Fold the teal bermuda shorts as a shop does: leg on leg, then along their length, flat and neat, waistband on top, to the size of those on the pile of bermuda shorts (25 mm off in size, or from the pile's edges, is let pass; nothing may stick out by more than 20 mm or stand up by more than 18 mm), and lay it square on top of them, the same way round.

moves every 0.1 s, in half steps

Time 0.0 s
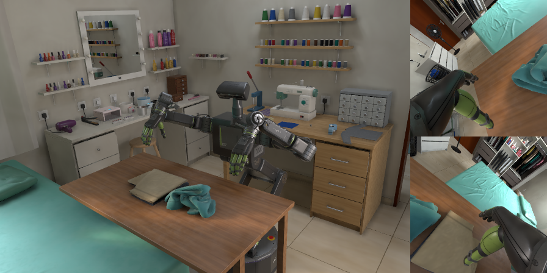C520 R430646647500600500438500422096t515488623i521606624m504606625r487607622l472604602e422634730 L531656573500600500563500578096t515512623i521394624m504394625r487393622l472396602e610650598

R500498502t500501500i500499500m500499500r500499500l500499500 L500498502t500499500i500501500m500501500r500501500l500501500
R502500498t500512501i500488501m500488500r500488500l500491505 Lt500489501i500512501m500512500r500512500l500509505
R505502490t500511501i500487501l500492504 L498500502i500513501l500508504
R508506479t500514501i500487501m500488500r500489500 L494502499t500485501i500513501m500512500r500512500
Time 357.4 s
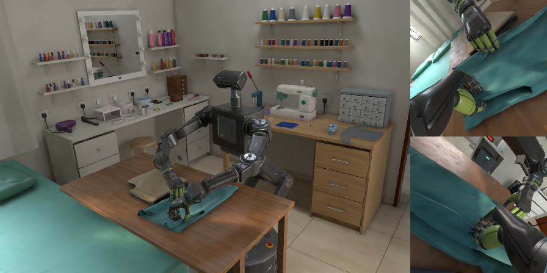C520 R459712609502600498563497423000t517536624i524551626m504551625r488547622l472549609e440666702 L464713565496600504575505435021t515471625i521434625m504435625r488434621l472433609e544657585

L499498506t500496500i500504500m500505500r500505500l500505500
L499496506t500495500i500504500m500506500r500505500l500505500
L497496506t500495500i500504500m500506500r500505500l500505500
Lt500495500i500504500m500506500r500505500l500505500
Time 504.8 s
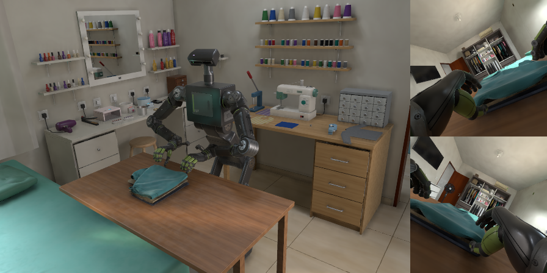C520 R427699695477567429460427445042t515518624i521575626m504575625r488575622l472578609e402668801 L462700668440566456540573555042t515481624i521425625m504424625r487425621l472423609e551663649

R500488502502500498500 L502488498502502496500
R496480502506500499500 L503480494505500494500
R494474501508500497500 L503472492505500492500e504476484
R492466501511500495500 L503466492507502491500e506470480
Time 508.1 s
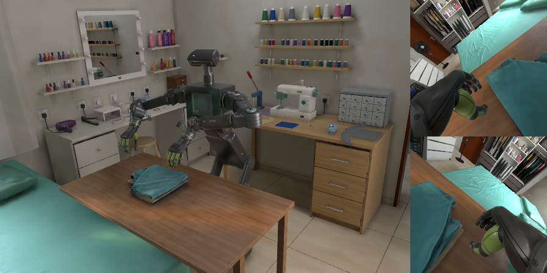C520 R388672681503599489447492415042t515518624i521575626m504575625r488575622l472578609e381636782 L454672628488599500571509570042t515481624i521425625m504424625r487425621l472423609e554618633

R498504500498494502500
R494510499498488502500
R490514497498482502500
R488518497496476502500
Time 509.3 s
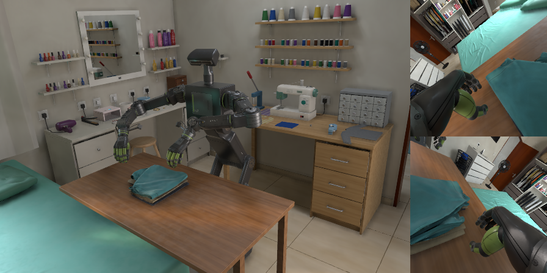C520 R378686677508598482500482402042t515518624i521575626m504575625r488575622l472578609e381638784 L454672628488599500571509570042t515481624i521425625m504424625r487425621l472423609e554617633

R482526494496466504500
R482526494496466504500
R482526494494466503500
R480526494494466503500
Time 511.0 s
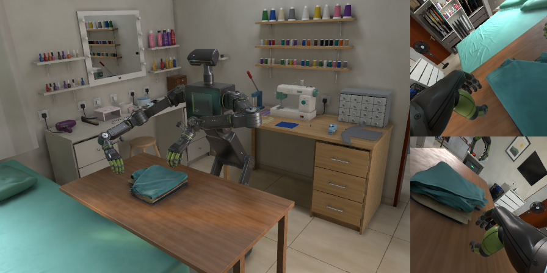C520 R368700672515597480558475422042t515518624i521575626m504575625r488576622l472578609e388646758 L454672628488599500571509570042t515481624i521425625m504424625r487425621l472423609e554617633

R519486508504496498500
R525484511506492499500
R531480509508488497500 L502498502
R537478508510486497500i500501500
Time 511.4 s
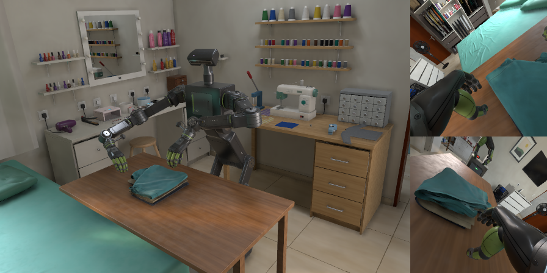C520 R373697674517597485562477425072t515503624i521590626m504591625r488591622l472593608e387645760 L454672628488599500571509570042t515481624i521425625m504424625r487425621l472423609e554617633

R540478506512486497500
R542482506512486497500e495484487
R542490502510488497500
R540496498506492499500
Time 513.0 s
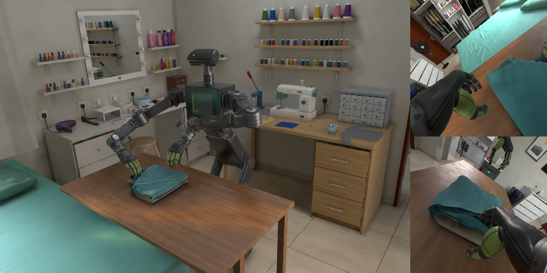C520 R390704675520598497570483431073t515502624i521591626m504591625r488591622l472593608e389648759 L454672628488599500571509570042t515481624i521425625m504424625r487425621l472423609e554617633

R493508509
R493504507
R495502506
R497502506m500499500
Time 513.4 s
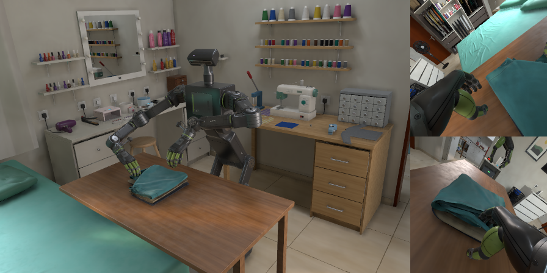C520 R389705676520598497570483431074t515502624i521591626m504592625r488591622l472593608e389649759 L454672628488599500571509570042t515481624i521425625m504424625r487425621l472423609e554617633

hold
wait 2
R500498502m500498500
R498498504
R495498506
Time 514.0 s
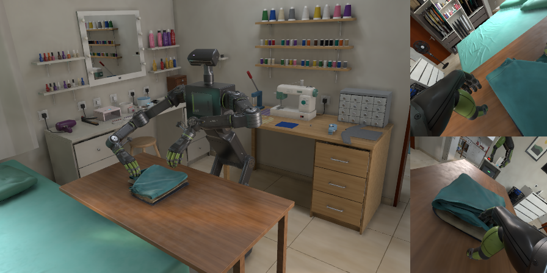C520 R388706676520598497570483431074t515502624i521591626m504592625r488591622l472593608e389649759 L454672628488599500571509570042t515481624i521425625m504424625r487425621l472423609e554617633

R493498509
R493498509
R493500509
R493502509m500497499
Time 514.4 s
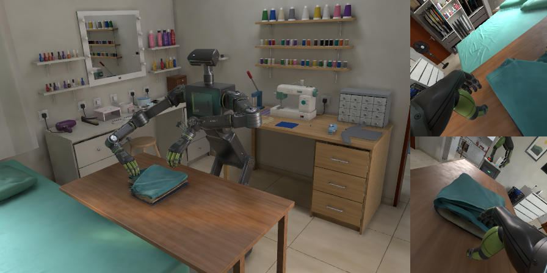C520 R386706678520598497570483431074t515502624i521592626m504591625r488591622l472593608e389649760 L454672628488599500571509570042t515481624i521425625m504424625r487425621l472423609e554617633

R493502507i500498499
R495502506
R498502504m500499500
hold
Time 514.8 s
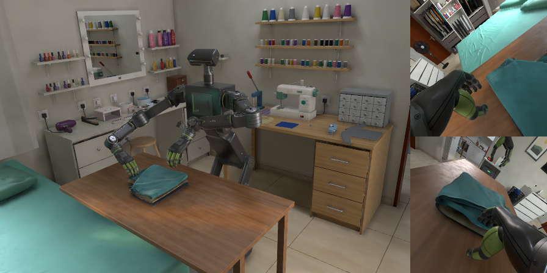C520 R385706679520598497570483431073t515502624i521590625m504590625r488592622l472593608e389649760 L454672628488599500571509570042t515481624i521425625m504424625r487425621l472423609e554617633

Rm500499501
Ri500499501
Rm500499501
Ri500499501
Rm500499500
hold
R502496502r500499500
R502492502
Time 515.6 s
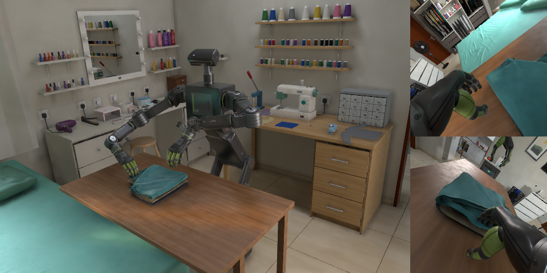C520 R385706679520598497570483430073t515502624i521590626m504591625r488592622l472593608e389649760 L454672628488599500571509570042t515481624i521425625m504424625r487425621l472423609e554617633

R502486502i501500500
R502478502i500501500
R502472502m500501500
R502470502m500501500e490482501
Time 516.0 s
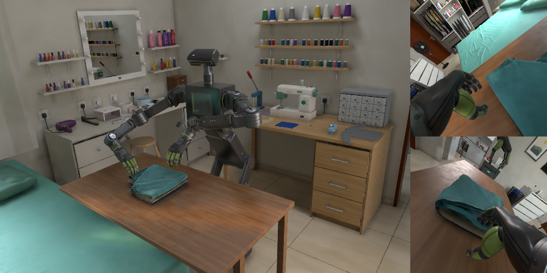C520 R385702679520598497570483430073t515502624i521591626m504590625r488591622l472593608e388648761 L454672628488599500571509570042t515481624i521425625m504424625r487425621l472423609e554617633

R502470502
R505470507
R507470509
R507472511
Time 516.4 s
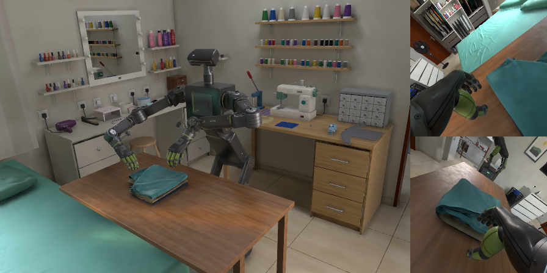C520 R386696680520598497570483431073t515502624i521591626m504591625r488591622l472593608e386645764 L454672628488599500571509570042t515481624i521425625m504424625r487425621l472423609e554617633

R509476511
R507484509
R505490507
hold
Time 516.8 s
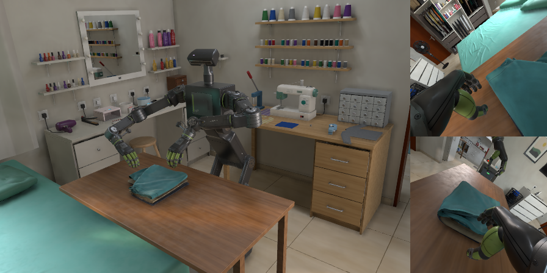C520 R387693682520598497570483430073t515502624i521591626m504591625r488591622l472593608e385644767 L454672628488599500571509570042t515481624i521425625m504424625r487425621l472423609e554617633

hold
hold
R510498501500498500500
R520498502
R530498505502496500500
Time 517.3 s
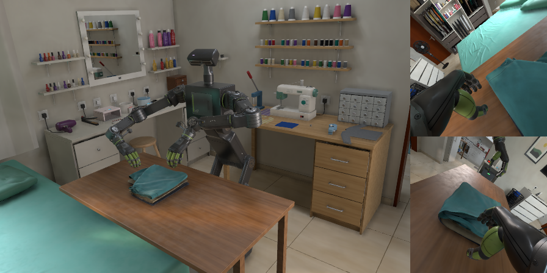C520 R389694682520598497571483431073t515502624i521591626m504591625r488591622l472593608e385644767 L454672628488599500571509570042t515481624i521425625m504424625r487425621l472423609e554617633

R537498508502494500500
R545500509502494502500
R549504509502492502500
R543506508502492502500
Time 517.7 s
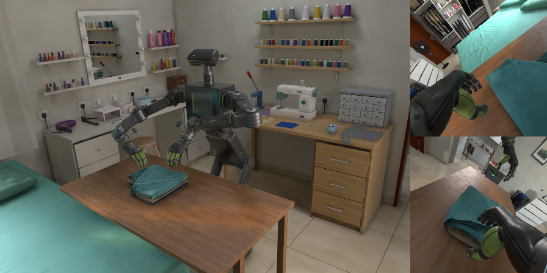C520 R399694684519598500575485435073t515502624i521591626m504591625r488591622l472593608e385645769 L454672628488599500571509570042t515481624i521425625m504424625r487425621l472423609e554617633

R535506508500492502500
R525506507500492502500
R517510508502492500500
R509522507502494500500
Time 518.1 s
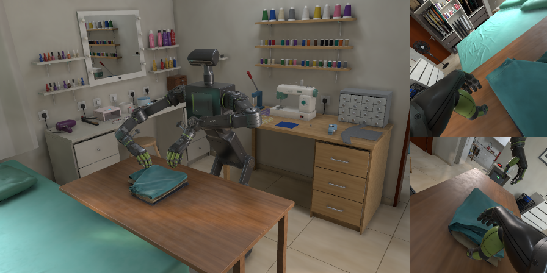C520 R403697685518598502578487439073t515502624i521591626m504591625r488591622l472593608e385646770 L454672628488599500571509570042t515481624i521425625m504424625r487425621l472423609e554617633

R503534508
R499534508
R495524508
R495516506
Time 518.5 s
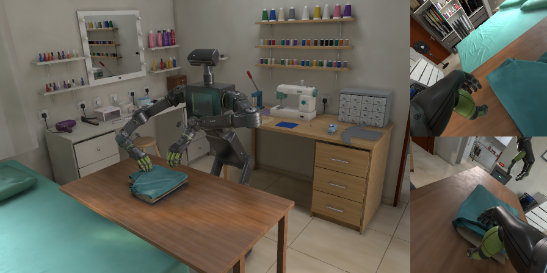C520 R403703686518598502579487440073t515502624i521591626m504591625r488591622l472593608e386649770 L454672628488599500571509570042t515481624i521425625m504424625r487425621l472423609e554617633

R498510504
hold
R500500502
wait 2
R500494502m500499500r500501500
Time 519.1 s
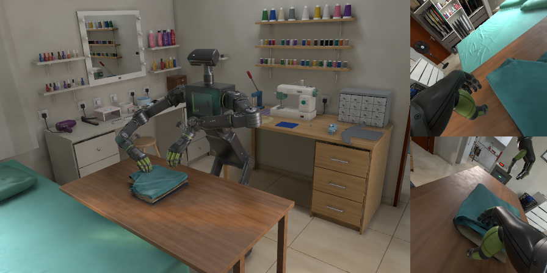C520 R402704686518598502579487440073t515502624i521591626m504591625r488591621l472593608e387649770 L454672628488599500571509570042t515481624i521425625m504424625r487425621l472423609e554617633

R500488502
R498482504
R495478506e494486501
R491482509r500499500e494486503
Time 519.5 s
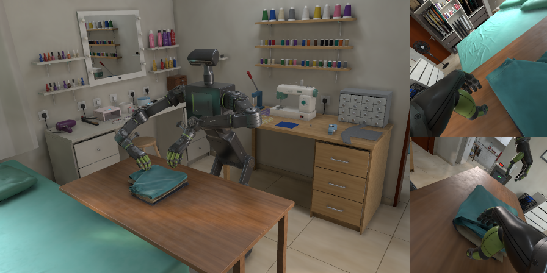C520 R401701687518598502579487440073t515502624i521591626m504591625r488592622l472593608e386648770 L454672628488599500571509570042t515481624i521425625m504424625r487425621l472423609e554617633

R487488511
R480494514
R478498516
R482506514
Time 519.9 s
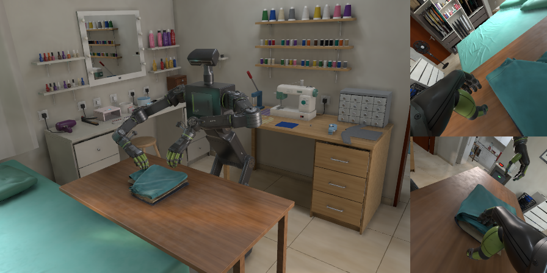C520 R397701690518598502579487440073t515502624i521591626m504590625r488591621l472593608e385646772 L454672628488599500571509570042t515481624i521425625m504424625r487425621l472423609e554617633

R489514511
R493518509
R497520508
R498516504
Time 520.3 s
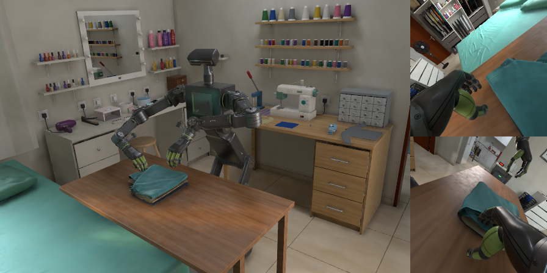C520 R395705691518598502579487440073t515502624i521591626m504590625r488591621l472593608e386648773 L454672628488599500571509570042t515481624i521425625m504424625r487425621l472423609e554617633

R500512502
hold
hold
hold
R502494500
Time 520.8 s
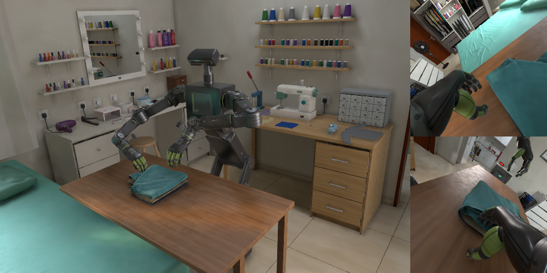C520 R395706691518598502579487440073t515502624i521591626m504590625r488591621l472593608e386648772 L454672628488599500571509570042t515481624i521425625m504424625r487425621l472423609e554617633

R500484500m500501500
R500472500
R500464498
R498464496500506500500
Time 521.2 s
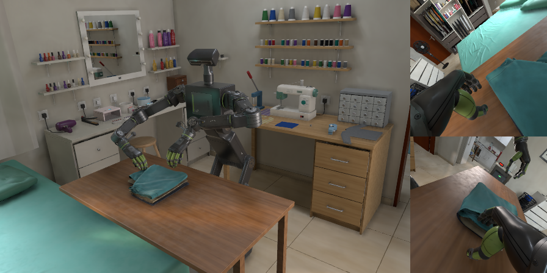C520 R395702691518598502579487440073t515502624i521591626m504591625r488591621l472593608e385647773 L454672628488599500571509570042t515481624i521425625m504424625r487425621l472423609e554617633

R497466492500512500500
R500470482502518502500
R503472472502522502500
R506476464502524502500e495486489
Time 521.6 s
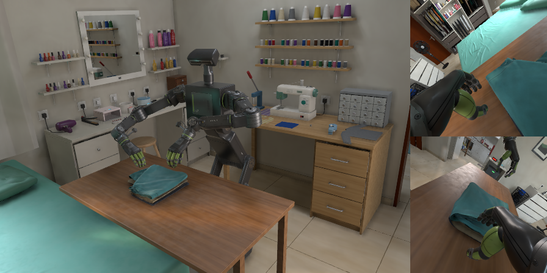C520 R394696688517599501572488432073t515502624i521591626m504591625r488591621l472593608e384645773 L454672628488599500571509570042t515481624i521425625m504424625r487425621l472423609e554617633

R508478459502524502500
R511480453502522502500
R513482449500522500500
R511484447500524502500
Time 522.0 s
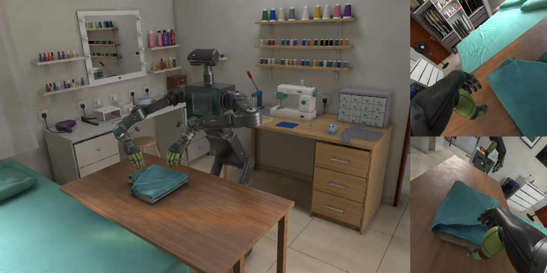C520 R396691677516599499558490419073t515502624i521591626m504591625r488591621l472593608e384643769 L454672628488599500571509570042t515481624i521425625m504424625r487425621l472423609e554617633

R509488447502524502500
R509492449502522502500
R509496451502522502500
R511496451502524502500
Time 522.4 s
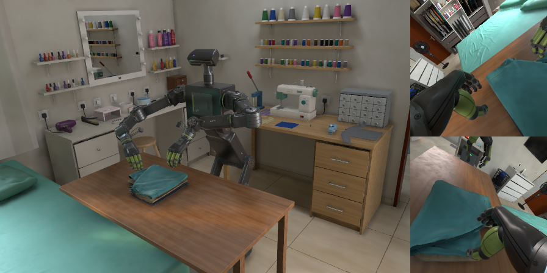C520 R398690665515599499543492410074t515502624i521591626m504591625r488591621l472593608e385642761 L454672628488599500571509570042t515481624i521425625m504424625r487425621l472423609e554617633

R509496449502524502500
R509498447502524500500
R509498447502522500500e513490453
R510498445502522502500
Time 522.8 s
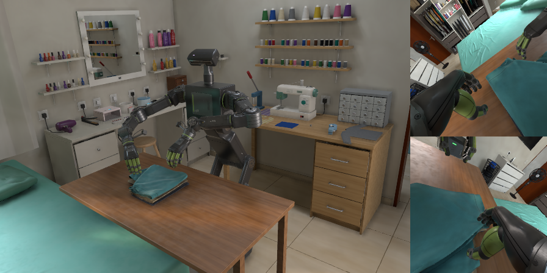C520 R400690653514599498527495404074t515502624i521591626m504591625r488591621l472593608e388640752 L454672628488599500571509570042t515481624i521425625m504424625r487425621l472423609e554617633

R510498443502524502500
R510498445500522500500
R509500449500520502500
R507500454502518502500
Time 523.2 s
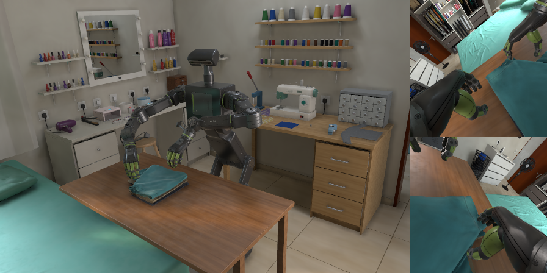C520 R402690641513599497511496401074t515502624i521591626m504591625r488591621l472593608e392639742 L454672628488599500571509570042t515481624i521425625m504424625r487425621l472423609e554617633

R506498462502514500500
R505498474500510500500
R504498484500508502500
hold
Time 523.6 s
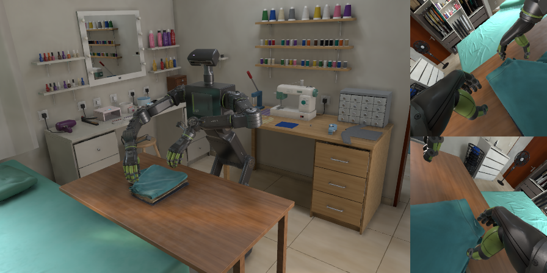C520 R403691634512599498502497400074t515502624i521591626m504591625r488591621l472593608e396638736 L454672628488599500571509570042t515481624i521425625m504424625r487425621l472423609e554617633

hold
hold
hold
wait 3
R504498502500502500500
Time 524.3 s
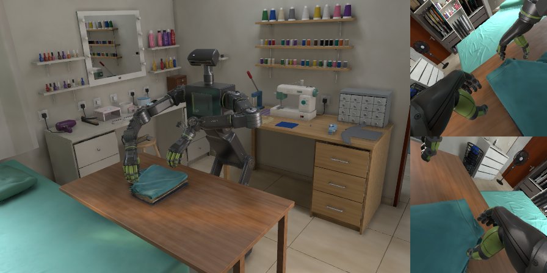C520 R403691634512599498502497400074t515502624i521591626m504591625r488591621l472593608e396638735 L454672628488599500571509570042t515481624i521425625m504424625r487425621l472423609e554617633

R506498501502508498500
R508498497502514498500
R511498495504518498500
R515502493506522499500
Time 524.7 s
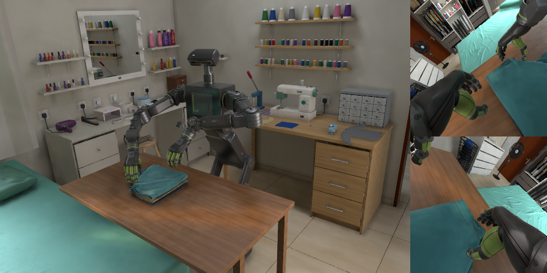C520 R405691633513599499491500400074t515502624i521591626m504591625r488591621l472593608e397637734 L454672628488599500571509570042t515481624i521425625m504424625r487425621l472423609e554617633

R515504491508528499500
R515506493510532499500
R513506495510534499500e517488476
R508508497508534497500
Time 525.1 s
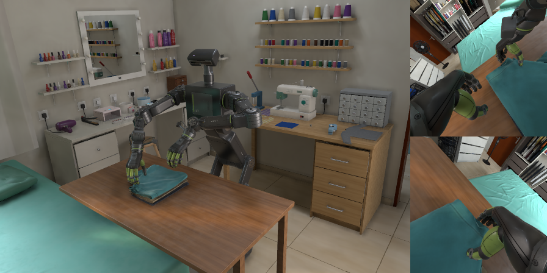C520 R408693631514599503468507406074t515502624i521591626m504591625r488591621l472593608e400636730 L454672628488599500571509570042t515481624i521425625m504424625r487425621l472423609e554617633

R504510500508532497500
R504516504506520499500
R501520506
R499522506
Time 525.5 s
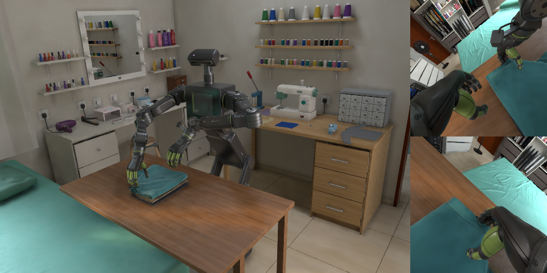C520 R409697632516599505457511411074t515502624i521591626m504591625r488591621l472593608e402636728 L454672628488599500571509570042t515481624i521425625m504424625r487425621l472423609e554617633

R499522508
R497518510
R497516512m500499500
R499512512
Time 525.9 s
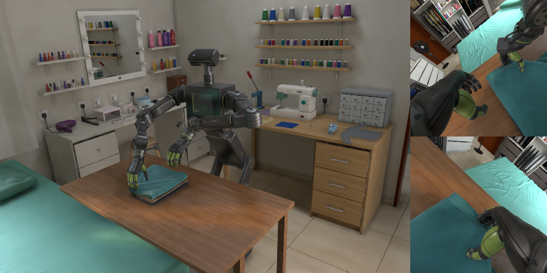C520 R408701633516599505457511410073t515502624i521591626m504591625r488591621l472593608e402639729 L454672628488599500571509570042t515481624i521425625m504424625r487425621l472423609e554617633

R499508512
R499504510
R499502508
hold
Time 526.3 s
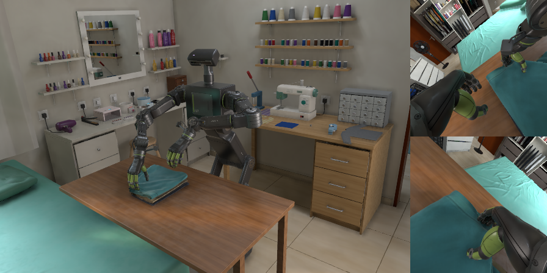C520 R408702634515599504457511410073t515502624i521591626m504591625r488591621l472593608e401640730 L454672628488599500571509570042t515481624i521425625m504424625r487425621l472423609e554617633

R500500504
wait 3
R497500506
R497502508i500500499
R497502508
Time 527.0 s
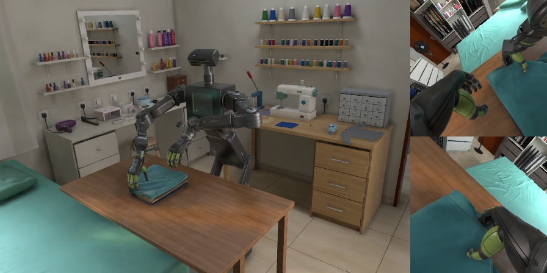C520 R408703635515599504457511410073t515502624i521591625m504591625r488591621l472593608e401640730 L454672628488599500571509570042t515481624i521425625m504424625r487425621l472423609e554617633

R497502508
R497502508r499501500
R497502506
hold
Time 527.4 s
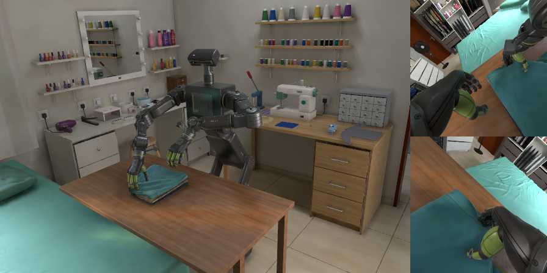C520 R407703635515599504457510410073t515502624i521591625m504591625r487592621l472593608e401640731 L454672628488599500571509570042t515481624i521425625m504424625r487425621l472423609e554617633

Ri500499501
hold
Rm499500500
hold
R500496504r501499500
R500490504
R498482504
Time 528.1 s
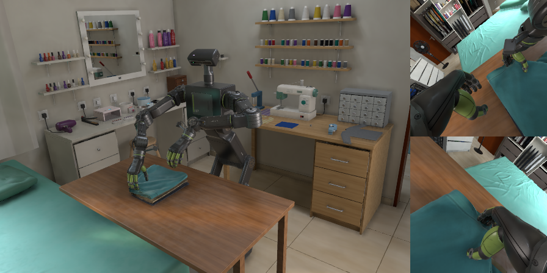C520 R407702635515599504457511410073t515502624i521590626m504591625r488591621l472593608e400640731 L454672628488599500571509570042t515481624i521425625m504424625r487425621l472423609e554617633

R498474504m499499501
R500468504
R500464504
R497462506500498502500m501500500e492478501
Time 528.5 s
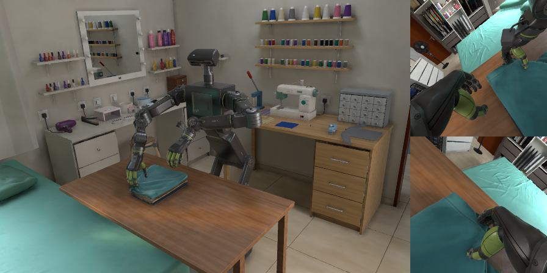C520 R407697635515599504457511410073t515502624i521590626m503590626r488591621l472593608e399638732 L454672628488599500571509570042t515481624i521425625m504424625r487425621l472423609e554617633

R493462509500494502500e487474507
R487464513498494502500
R482466516498494502500
R476466518500494502500
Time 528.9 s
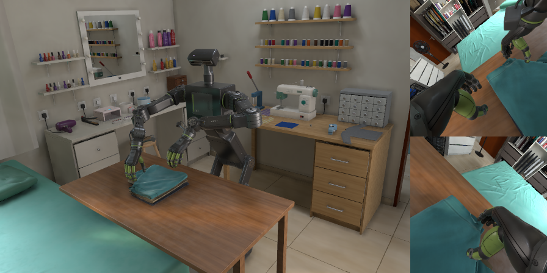C520 R404690637514599504460509409073t515502624i521590626m504591626r488591621l472593608e395633734 L454672628488599500571509570042t515481624i521425625m504424625r487425621l472423609e554617633

R472468521500494502500i500501500
R472472523500496502500
R472474523498496502500
R474480521498496502500
